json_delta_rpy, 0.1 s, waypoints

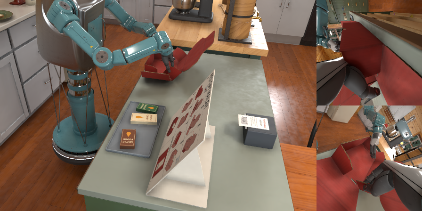R 593 -125 68, 21 1 -98, -2 100 0, 0, tips 14 39 124, 21 49 125, 2 53 125. L 568 120 29, 79 16 -59, -19 98 0, 51, tips 15 -14 125, 21 -80 125, 4 -80 125. Base. Camera 795 -1455 739, -15 82 -56, 98 21 4

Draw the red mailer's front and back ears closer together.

{"right": {"position": {"x": -1.7, "y": 0.0, "z": -2.2}, "rotation": {"roll": -0.1, "pitch": -2.2, "yaw": -0.1}, "thumb": {"thumb_x": 6.2, "thumb_y": 36.6, "thumb_z": -21.1}, "index": {"index_x": -2.8, "index_y": -25.5, "index_z": -14.9}, "middle": {"middle_x": 3.5, "middle_y": -10.9, "middle_z": -6.4}}, "left": {"position": {"x": 0.2, "y": 0.0, "z": -3.4}, "rotation": {"roll": 0.2, "pitch": -1.2, "yaw": -0.1}, "grip": 0.53, "thumb": {"thumb_x": 1.1, "thumb_y": 0.3, "thumb_z": -0.8}, "index": {"index_x": 0.0, "index_y": 2.4, "index_z": 0.0}, "middle": {"middle_x": 0.0, "middle_y": 2.4, "middle_z": 0.0}}, "base": {"forward": -0.2, "left": 0.1, "turn_left": 0.0}}
